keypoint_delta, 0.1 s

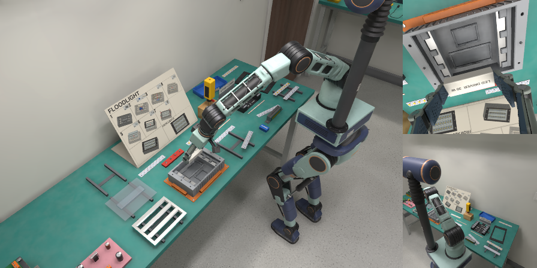R -45 1003 936, -29 93 24, -63 0 -77, 89. Base. Camera 1112, -1 69 72, 100 1 0

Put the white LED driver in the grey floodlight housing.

R502515488492500492504499506 B500500500
